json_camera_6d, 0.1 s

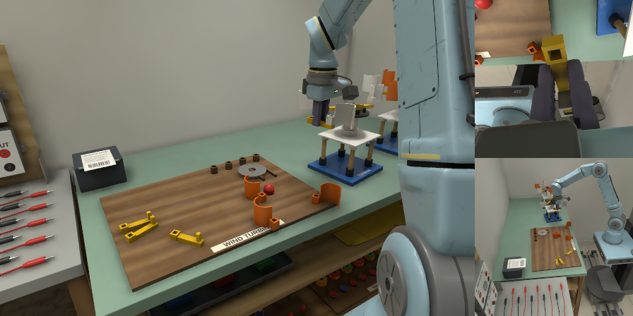R 192 -90 738, 2 91 42, 79 -27 55, 13. Base. Camera 417, -3 -91 -42
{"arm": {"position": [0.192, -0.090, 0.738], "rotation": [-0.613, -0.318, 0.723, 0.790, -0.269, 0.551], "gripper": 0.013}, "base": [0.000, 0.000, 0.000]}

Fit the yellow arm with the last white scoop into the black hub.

{"arm": {"position": [0.245, -0.117, 0.747], "rotation": [-0.412, -0.375, 0.830, 0.911, -0.188, 0.367], "gripper": 0.007}, "base": [0.000, 0.000, 0.000]}
